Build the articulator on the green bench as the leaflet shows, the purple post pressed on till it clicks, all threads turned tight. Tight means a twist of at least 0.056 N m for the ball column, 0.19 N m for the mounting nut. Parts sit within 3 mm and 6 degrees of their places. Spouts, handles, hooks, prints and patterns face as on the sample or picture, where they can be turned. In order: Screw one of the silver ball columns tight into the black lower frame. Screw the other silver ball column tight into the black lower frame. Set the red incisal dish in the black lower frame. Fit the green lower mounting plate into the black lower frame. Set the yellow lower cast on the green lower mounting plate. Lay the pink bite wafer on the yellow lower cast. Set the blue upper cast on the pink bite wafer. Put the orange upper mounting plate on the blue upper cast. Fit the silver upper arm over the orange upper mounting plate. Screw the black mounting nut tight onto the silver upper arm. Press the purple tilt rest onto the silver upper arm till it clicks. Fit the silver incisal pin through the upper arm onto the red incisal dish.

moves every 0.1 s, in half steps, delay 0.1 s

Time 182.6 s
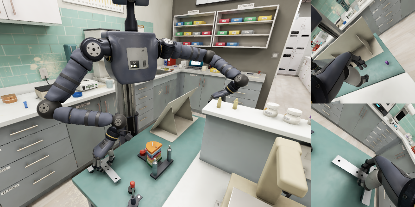C523 R441637378500600500430500429024t515526624i523566625m507566625r490540560l479540554e381571398 L600600467500600499586500448023t515472624i524434626m506434625r490460566l479461559e594526519

R500484500500496500500
R502468498500486500500
R513458499500460500500r500501499l500501499
R523456497500436500500e476456466
R529458496500424500500e473446462
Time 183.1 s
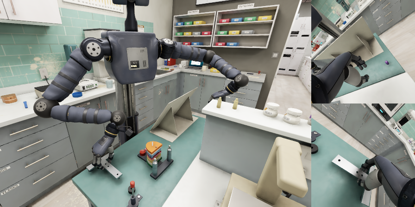C523 R442632378500600501441500419024t515526624i523566625m507566625r490541557l479540552e378568396 L600600467500600499586500448023t515472624i524434626m506434625r490460566l479461559e594526519

R529462496500422500500r499501499l500501499e470444467
R531464496500422500500e469442473
R531464496500422500500e470438475
R533464497500422498500e470436477
R533464497500424498500e472436480
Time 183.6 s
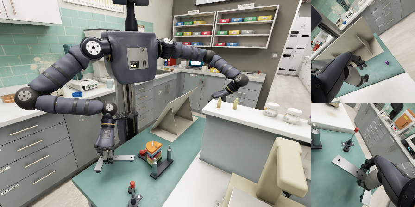C523 R450621376499600500509500400024t515526624i523566625m507566625r490542556l478542551e371553387 L600599467500600499586500448023t515472624i524434626m506434625r490460566l479461559e594525519

R535466497500424498500
R537466498500422498500
R541468500500422500500
R544468503500422500500
R550470504502422498500
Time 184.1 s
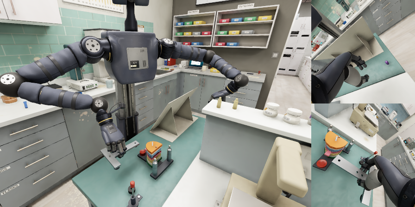C523 R460612376499600499573500432024t515526624i523566625m507566625r490542556l478542551e366539382 L600600467500600499586500448023t515472624i524434626m506434625r490460566l479461559e594525519

R554472507502424498500
R559474510500424498500
R565476513500422498500
R572478519500422500500
R579482523500422500500
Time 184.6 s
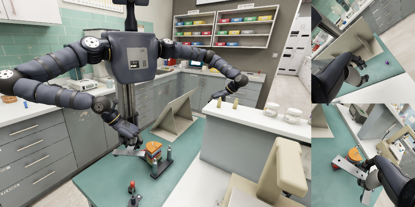C523 R475605378500600500600500497024t515526624i523566625m507566625r490542556l478542551e374535374 L600599467500600499586500448023t515472624i524434626m506434625r490460566l479461559e594525519

R580486527500422500500e604512450
R578488526500422500500
R568494524500428500500
R555502522502438498500
R530514512502462498500
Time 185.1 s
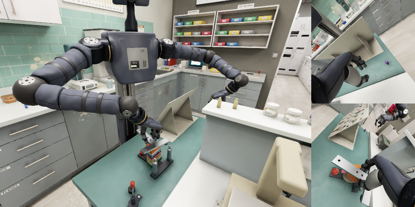C523 R495602384499600499577501563024t515526624i523566625m507566625r490542556l478542551e401539362 L600600467500600499586500448023t515472624i524434626m506434625r490460566l479461559e594526519

R509520504500484500500
R498516502498494500500
R498506500
hold
R500500500
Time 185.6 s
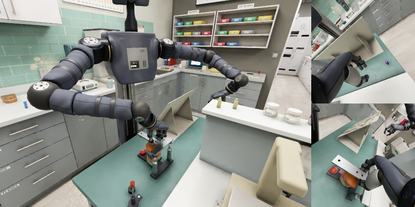C523 R499606386500600500564500577024t515526624i523566625m507566625r490542556l478542551e410542361 L600599467500600499586500448023t515472624i524434626m506434625r490460566l479461559e594526519

hold
hold
hold
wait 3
R500498502
hold
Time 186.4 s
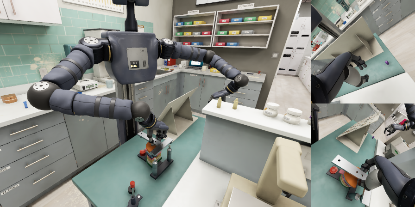C523 R499606386500600500564500577024t515526624i523566625m507566625r490542556l478542551e409542361 L600600467500600499586500448023t515472624i524434626m506434625r490460566l479461559e594526519

hold
hold
R500502500
R502506500498500498500
R504508501
R502510500
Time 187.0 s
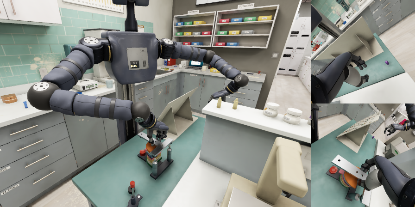C523 R500607386501600499564500577024t515526624i523566625m507566625r490542556l478542551e409543362 L600600467500600499586500448023t515472624i524434626m506434625r490460566l479461559e594526519

R500512500
R500512500
R500512500
R500512500
R500512500
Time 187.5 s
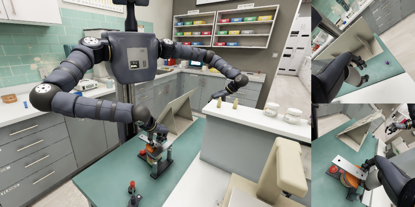C523 R500610386501600499564500577024t515526624i523566625m507566625r490542556l478542551e410544362 L600600467500600499586500448023t515472624i524434626m506434625r490460566l479461559e594526519

R500510500t501518495i500492498m499492497r500501500
R500506500t500506499i500497500m500497499
Rt500499500i500501500m500501500r500499500
Rt500498500i499502500m500502500r500499500
R498504500t500497500i499504500m500503500
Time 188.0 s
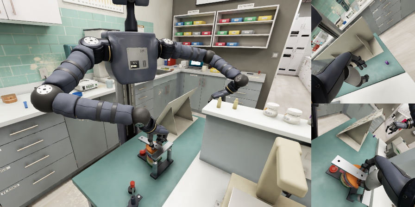C523 R500612386501600499564500577027t515524625i524567625m507567625r490542556l478542551e410545363 L600600467500600499586500448023t515472624i524434626m506434625r490460566l479461559e594526519

Rt500496500i500505500m500504500
Rt500494500i500507500m500505500r500500503l500498504
Ri501507500m500504500r500499503l500499503
Rt500495500i501506500r500499507l501498506
Ri501505500l501499504
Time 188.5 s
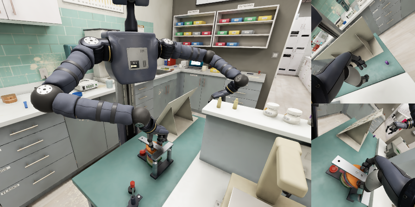C523 R500612386501600499564500577038t515520624i523574625m507573625r490541559l478540554e410545363 L600600467500600499586500448023t515472624i524434626m506434625r490460566l479461559e594526519

Rr500500504l500500503
R498500500t501498500m500501500r500500502l500500502
R498496500t501500500i500499500r500500502l501500502
Rt501506499m500498499
Rt501514498i499494499m500494498r500500498l500500499
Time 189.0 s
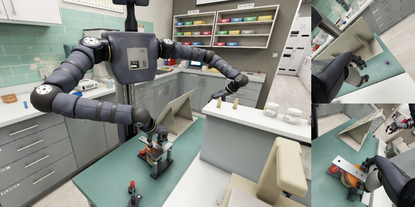C523 R500612386501600499564500577042t515518624i524577625m507574625r490540565l479539559e410545363 L600600467500600499586500448023t515472624i524434626m506434625r490460566l479461559e594526519

Rt499501500i500498500m500501500r500500501l500500501
Rt499496501m500503501r500500501l500500501
Rt499493501i500501501
R500498500t500497501 L500502502500498500500
R500486500 L502514509500488500500
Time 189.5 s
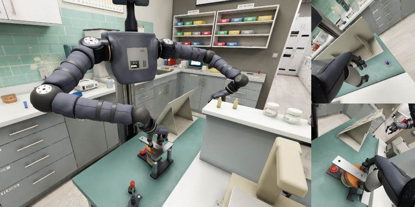C523 R500611386501600499564500577039t515520624i524574625m507574625r490540566l479539560e410545363 L600600467500600499586500449023t515472624i524434626m506434625r490460566l479461559e594526519

R500470500500502500500e498478491 L507530518500478500500
R500456500500504500500e494474491 L517556524500474500500
R500444500500510500500t500502500i500499500 L525574528500468500500
R498426498500520500500t500507499i500497500m500498500r500500499l500500499 L513568546500454500500
R494408491500530500500t500501500i500498500r500499500l501500500 L498550567500442498500
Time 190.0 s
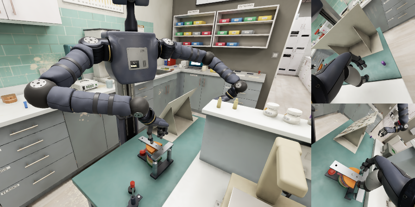C523 R500600386501600499569500573038t515521625i523573625m507574625r490540566l479539560e408540361 L604613473499600500596501471023t515472624i524434626m506434625r490460566l479461559e594528521

R487396485502540500500m500499500r500500501 L490530576500438498500
R481392476502550500500t500498500r500500501 L486518567500442500500
R472400459500560500500e444440503 L491514545500454500500
R466414446500568502500 L497514524500468500500
R461436433502572500500 L500508508500484500500
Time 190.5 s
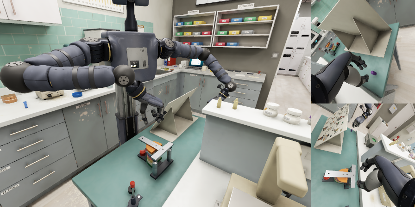C523 R495573379501600498594500535035t515522624i523572625m507572625r490540566l479539560e396527360 L602620489500600500598500520023t515472624i524434626m506434625r490460566l479461559e589522534

R456458426502574500500
R455476429502576500500
R458490436500576500500
R464506446500576500500
R471516455500576500500
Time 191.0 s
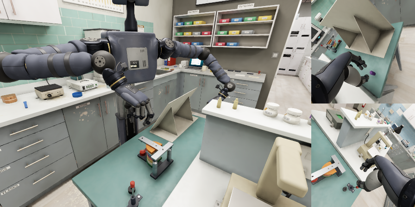C523 R483565360500600499594500466036t515522624i523572625m507572625r490540566l479539560e381520366 L602621489500600500597500524023t515472624i524434626m506434625r490460566l479461559e589521535

R477526463500576500500
R482536470500576500500
R484546478502576500500e536520485 L500500500
R487552485502576500500e546530483
R492558490500576502500e557542481
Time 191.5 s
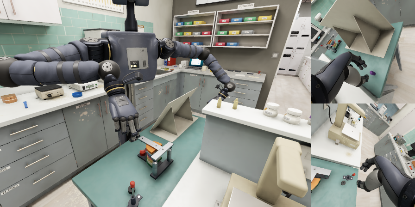C523 R477574352500600500549500413036t515522624i523572625m507572625r490540566l479539560e383524365 L602621489500600500597500524023t515472624i524434626m506434625r490460566l479461559e589521535

R495566495500576502500e567550483
R496572497500576502500e570554488
R496578499500576500500e568560496
R496586501500574500500e567562504
R496592499500574500500
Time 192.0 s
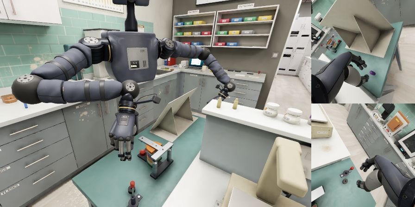C523 R476593350500600500481500402036t515522624i523572625m507572625r490540566l479539560e399537362 L602621489500600500597500524023t515472624i524434626m506434625r490460566l479461559e589521535

R498598500500576500500
R498604500500574500500
R498602500500566502500
R498592500500556500500e543550527
R498574502500542500500e534534521
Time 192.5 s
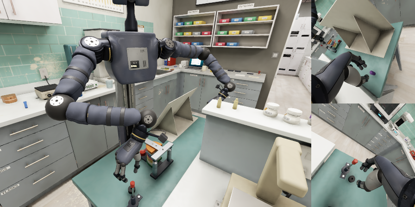C523 R475620350500600500425500434036t515522624i523572625m507572625r490540566l479539560e415556368 L602621489500600500597500524023t515472624i524434626m506434625r490460566l479461559e589521535

R498556502500530500500
R500540500500516500500
R500530500498508500500
R500516498
hold
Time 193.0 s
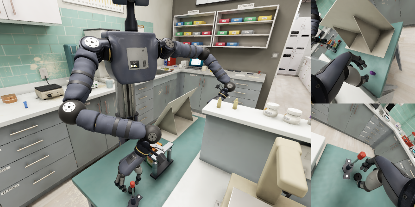C523 R475632350500600500413500451036t515522624i523572625m507572625r490540566l479539560e421563372 L602621489500600500597500524023t515472624i524434626m506434625r490460566l479461559e589521535

R500500500
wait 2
R500512500502500498500
R500524502
R500528502
R500524500
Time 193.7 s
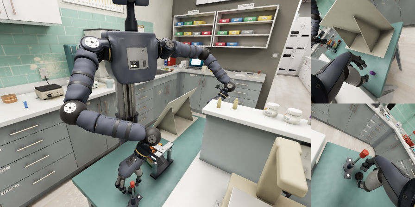C523 R475635350500600501413501451036t515522624i523572625m507572625r490540566l479539560e422564373 L602621489500600500597500524023t515472624i524434626m506434625r490460566l479461559e589521535

R500514500
hold
hold
Rt500504500i500496500m500496500
Rt500505500i500495500m500495500
Rt500505500i500495500m500495500
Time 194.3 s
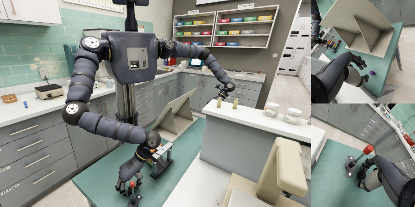C523 R475638350500600501413501451034t515522624i523571625m507571625r490540566l479539560e423565374 L602621489500600500597500524023t515472624i524434626m506434625r490460566l479461559e589521535

Rt500504500i500495500m500495500
Rt500504500i500496500m500495500
R500500500t500504499i500498499m500499499r500500499
Rt501512497i499495498m499497498r500500497l500500498
Rt502519494i499492497m499493497l500500497
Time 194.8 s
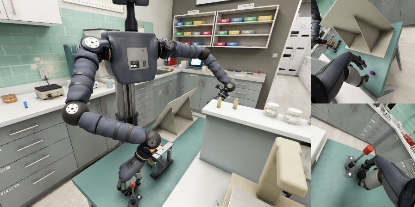C523 R475638350500600501413501451024t515526625i524565626m507565625r490540566l479539560e423565374 L602621489500600500597500524023t515472624i524434626m506434625r490460566l479461559e589521535

Rt502520494i499490497m499491497r500500497
Rt502520494i499489497m500490497r500500497l501500497
Rm500490496r500500497
Rt502520493i498489497r500500497l500500498
Rt502521493m500490496r500500497l500500498
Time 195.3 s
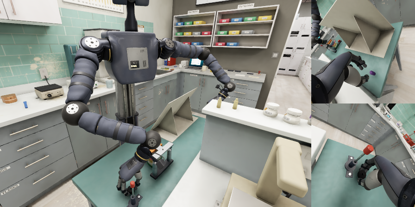C523 R475638350500600501413501451021t515529624i524565625m506565625r490540561l479539555e423565374 L602621489500600500597500524023t515472624i524434626m506434625r490460566l479461559e589521535

R500498500l500500498
R500484500500498500500r500501498l500501498
R502468502500492500500r500501498l500501498
R502452511500470500500
R504444521500446500500e464466474
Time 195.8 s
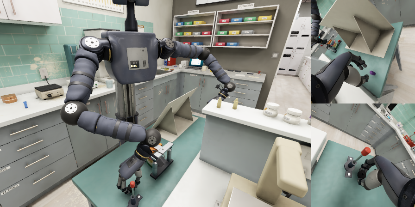C523 R475635351500600501414501449021t515529624i524565625m507565625r490540558l479540552e422564374 L602621489500600500597500524023t515472624i524434626m506434625r490460566l479461559e589521535

R506442530500432500500r499501499l500501499e461460471
R507444534500428500500e460460475
R509448535500426500500e459460479
R509450535500426500500r500502499e461458482
R513452537500426500500e462458484
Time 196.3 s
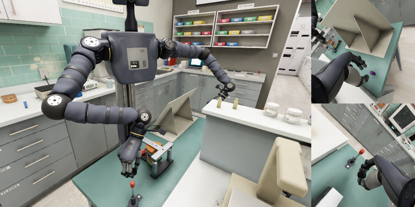C523 R477620358500600500459500409021t515529624i524565625m507565625r490541556l478541551e411554367 L602621489500600500597500524023t515472624i524434626m506434625r490460566l479461559e589521535

R515452538500426500500e464458486
R518454541500426500500e466460487
R522458543500426500500e469462490
R525460546502426500500e475462491
R529462549502426500500e482462490
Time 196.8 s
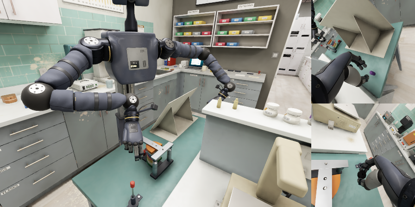C523 R482607369499600500527500404021t515529624i524565625m507565625r490543556l478541551e402543363 L602621489500600500597500524023t515472624i524434626m506434625r490460566l479461559e589521535

R534466552500426498500e489466492
R538472553500426498500e498470491
R537478550500426500500e504472491
R535488548502428500500e508474489
R529506539502434500500e510478490
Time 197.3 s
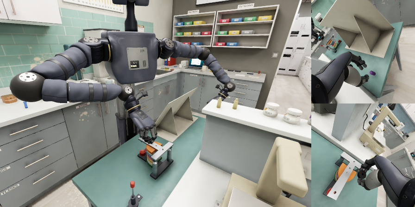C523 R491599383499600499583500444021t515529624i524565625m507565625r490543556l478541551e400534361 L602621489500600500597500524023t515472624i524434626m506434625r490460566l479461559e589521535

R519522526500444498500e509486494
R510530512500466498500
R503526505
R500516500502498500500
R500508500
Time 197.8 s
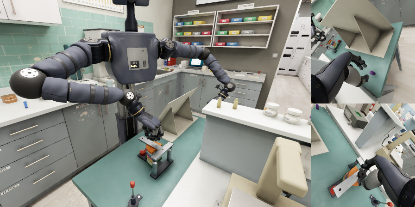C523 R496604389500600500598500481021t515529624i524565625m507565625r490543556l478541551e402532359 L602621489500600500597500524023t515472624i524434626m506434625r490460566l479461559e589521535

hold
hold
hold
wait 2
Re495510505
Re485526511
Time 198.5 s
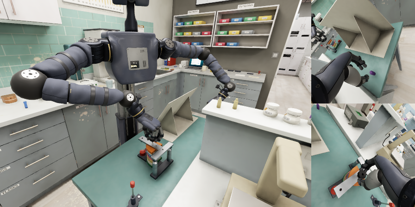C523 R496605389500600500598500482021t515529624i524565625m507565625r490543556l478541551e402532359 L602621489500600500597500524023t515472624i524434626m506434625r490460566l479461559e589521535

Re480540518
Re479546522
Re481544523
Re483544525
Re484544527
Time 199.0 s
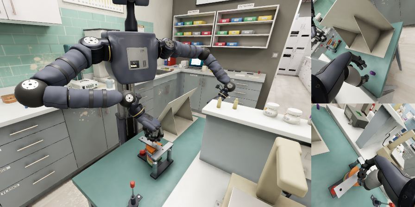C523 R496605389500600500598500482021t515529624i524565625m507565625r490543556l478541551e398542364 L602621489500600500597500524023t515472624i524434626m506434625r490460566l479461559e589521535

Re486542526
hold
hold
R500498498498500500500
hold
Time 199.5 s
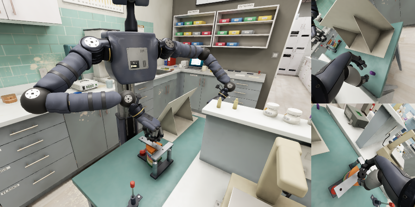C523 R496605389500600500598500481021t515529624i524565625m507565625r490543556l478541551e395550369 L602621489500600500597500524023t515472624i524434626m506434625r490460566l479461559e589521535

hold
R498504500
R498508500500500498500
R498512500
R500514502
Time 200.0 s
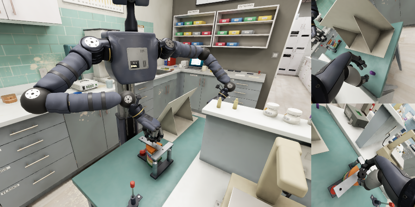C523 R496605389500600500598500482021t515529624i524565625m507565625r490543556l478541551e395550369 L602621489500600500597500524023t515472624i524434626m506434625r490460566l479461559e589521535

R500516502
R500514500
R500510500
R500504500
hold
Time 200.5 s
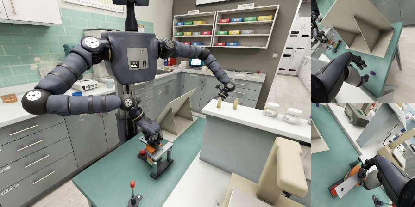C523 R496609389500600500598500481021t515529624i524565625m507565625r490543556l478541551e395552370 L602621489500600500597500524023t515472624i524434626m506434625r490460566l479461559e589521535

hold
R500498498500526500500
R500498498500556500500
R500498500500580500500
R500496502498594500500
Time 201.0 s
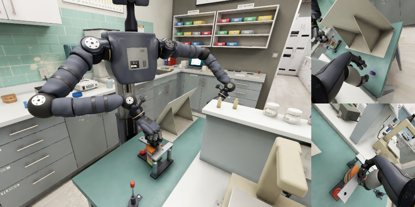C523 R496609389500600500590500456021t515529624i524565625m507565625r490543556l478541551e396556373 L602621489500600500597500524023t515472624i524434626m506434625r490460566l479461559e589521535

R500498502498588500500
R500500502500570500500e554552536
R500502500500540500500
hold
R500500500
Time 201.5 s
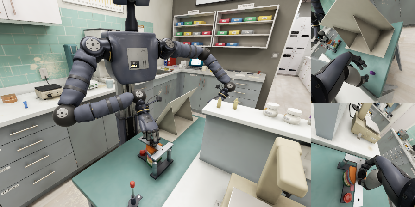C523 R496609389501600500549499413021t515529624i524565625m507565625r490543556l478541551e407571382 L603621489500600500597500524023t515472624i524434626m506434625r490460566l479461559e589521535

hold
R500500500500500502500
hold
hold
hold
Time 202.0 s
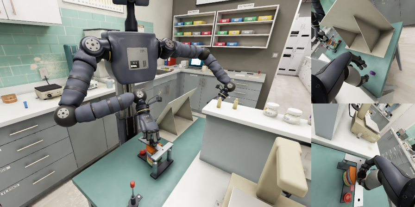C523 R496609389500600499549500413021t515529624i524565625m507565625r490543556l478541551e408572382 L602621489500600500597500524023t515472624i524434626m506434625r490460566l479461559e589521535

Rt503516495i498491497m499492497
Rt501506499i499497499m500497499
Rt500499500i500501500m500501500
R498500502t499498500i500502500m500502500
Rt500497500i500503500m500503500
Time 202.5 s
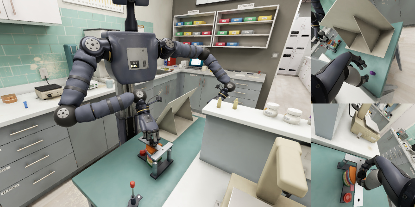C523 R496609389500600499549500413024t515527624i524566625m506566625r490543556l478541551e408572382 L602621489500600500597500524023t515472624i524434626m506434625r490460566l479461559e589521535

Rt500496500i500504500m500504500
R500500500t500496500i500504500m500505500r500498504l500500503
Rm500503500r500499504l500499503
Rr500498507l501498506
Rl500499503
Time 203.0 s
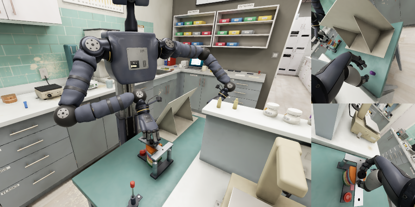C523 R496609389500600499549500413034t515523624i524571625m506572625r490542559l478541554e408572382 L602621489500600500597500524023t515472624i524434626m506434625r490460566l479461559e589521535

Rr500500503l500500503
Rr500500502l500500502
R500500502500496500500r500500502
R500498500500474500500r500500502
R498498498500448500500l501500501
R499498496502422500500r500500501
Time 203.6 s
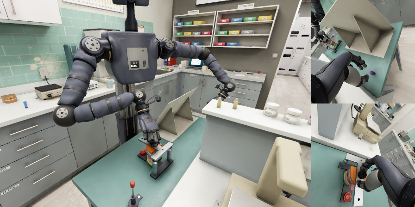C523 R496609390500600499556500417035t515522624i524572625m506572625r490541565l478540558e406570381 L602621489500600500597500524023t515472624i524434626m506434625r490460566l479461559e589521535

R498498498502404500500e441418449
R499496496502398498500l500499501
R501496494502398498500
R505496497500408498500
R507496497500418498500e519432459
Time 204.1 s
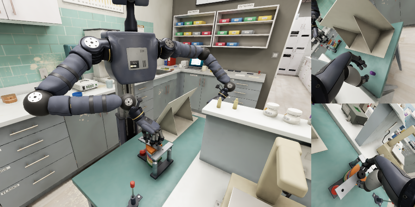C523 R496609389499600500599501486035t515522624i524572625m506572625r490541566l479539560e395551369 L602621489500600500597500524023t515472624i524434626m506434625r490460566l479461559e589521535

R504498499502422500500
R502498500502422500500
R501498506500422498500
R498500508500418498500
R497502505500408500500
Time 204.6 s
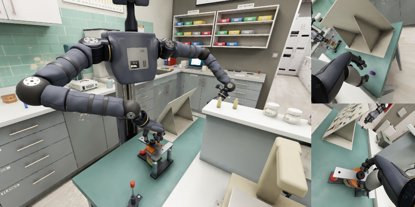C523 R497608389500600499582500557035t515522624i524572625m506572625r490541566l479539560e403538361 L602621489500600500597500524023t515472624i524434626m506434625r490460566l479461559e589521535

R498500502500400500500
R498500500502396500500
R498502498502396500500e595498497
R500502498500396500500
R500502500498394502500
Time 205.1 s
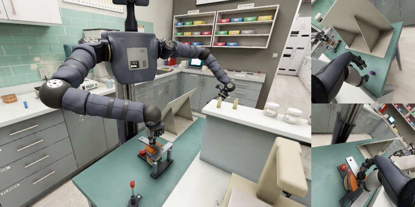C523 R496609389501600501505499600035t515522624i524572625m506572625r490541566l479539560e423540359 L602621489500600500597500524023t515472624i524434626m506434625r490460566l479461559e589521535

R500502500498394502500e596484512
R500500500498402500500t500504500i500495500m500495500e583474511
R498500500498420500500
R498502500500444502500t500504500i500495500m500495500
R496502501500474502500t500504500i500495500m500495500
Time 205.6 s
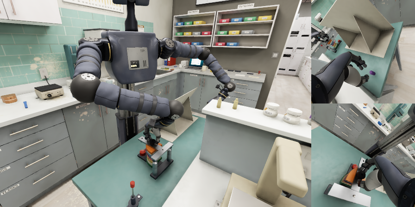C523 R496609389501600500425500566028t515525624i524568625m506568625r490541566l479539560e445536362 L603621489500600500597500524023t515472624i524434626m506434625r490460566l479461559e589521535

R496502501500504500500t500504500
R498500502500534500500t500502500i500499500m500500499
R500500500500562500500t501508498i499497499m500498499r500500498l500501498e462502488
R500500500500584500500t502514496i499495498m500496498r500500497l501500497
R498500500500596500500t502514496r500500497l501501497
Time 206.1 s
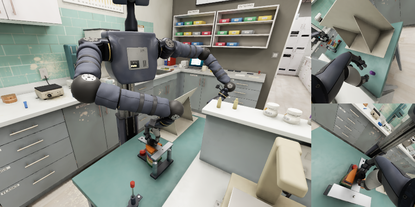C523 R496609389500600500434500575023t514527624i524565626m506564625r490541566l478539559e443536361 L602621489500600500597500524023t515472624i524434626m506434625r490460566l479461559e589521535

R498500500500602500500t502514496i499492498m500494498r500500497l501501497
R498498502500604500500r500500497e408502491
R500498502500602498500r500500497l500500498
R500498502500602498500r500500497l500500498
R500496502500602500500
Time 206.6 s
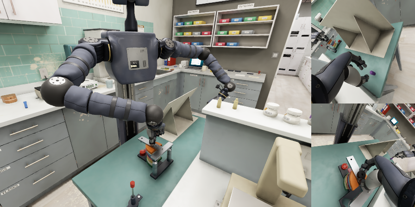C523 R496609389500600500520500598021t514528624i524565625m507564624r490541561l479540555e420538359 L602621489500600500597500524023t515472624i524434626m506434625r490460566l479461559e589521535

R501496504500598500500t503514497r500501497l500501498e428484503
R503496505500590498500e439498510
R503494505500584498500e439534526
R504494503500584498500r499501499l500501499e440570545
R503496496500588498500e449590559
